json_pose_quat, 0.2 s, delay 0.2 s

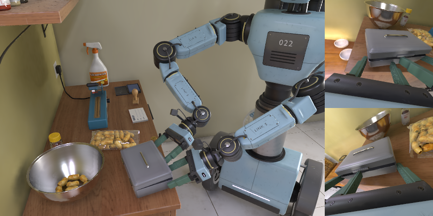R 537 -278 38, 84 -35 -42, -46 -87 -19, 98. L 606 -188 30, 52 -70 -48, -81 -58 -4, 65. Camera 1113 117 613, -73 -48 -49, -55 84 -1
{"right": {"position": [0.537, -0.278, 0.038], "rotation": [0.050, 0.803, -0.254, 0.537], "gripper": 0.098}, "left": {"position": [0.606, -0.188, 0.030], "rotation": [0.218, 0.760, -0.404, 0.460], "gripper": 0.065}}

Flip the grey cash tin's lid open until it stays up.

{"right": {"position": [0.544, -0.265, 0.041], "rotation": [0.012, 0.802, -0.249, 0.544], "gripper": 0.094}, "left": {"position": [0.589, -0.206, 0.028], "rotation": [0.240, 0.752, -0.415, 0.452], "gripper": 0.060}}
